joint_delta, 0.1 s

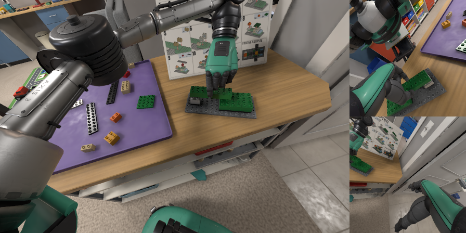R joints 92 86 -16 131 -80 106 -136, 390 -303 278, 0 0 -100, 100 -1 0, 96, tips 15 -12 123, 21 106 124, 4 106 125, -13 107 122, -28 104 102. L joints 115 14 -92 58 125 -114 -123, 550 67 67, -1 1 -100, 99 11 -1, 13, tips 15 -29 124, 15 -68 125, 6 -45 63, -10 -43 56, -22 -42 51. Torso joints 89. Base. Camera 233 32 349, 53 30 -79, 34 -93 -13

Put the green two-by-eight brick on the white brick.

R500501500500500499500500 L500499500499500500500487t504465485i507535485m500501501r500500500l500500501 B500500500
